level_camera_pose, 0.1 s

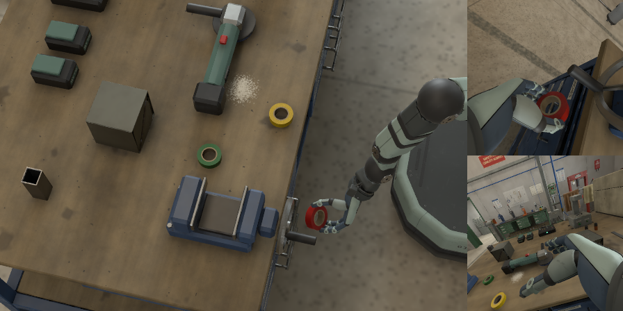R 224 1518 1220, -62 38 -69, -75 -1 66, 81, tips 13 -10 103, 18 89 104, 3 90 105, -11 90 102. L 120 1796 677, -92 40 2, -30 -72 63, 55, tips 13 -6 105, 18 -74 105, 3 -73 105, -10 -68 102. Camera 1791, -5 90 43, 100 5 0
R556880555438538431425499566081t500500500i500500500m500500500r500500500 L530949419408540502470428563055t500500500i500500500m500500500r500500500

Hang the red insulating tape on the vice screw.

R556880555438538431425498566081 L534951414404526497477421557040t501483499i500511500m500507499
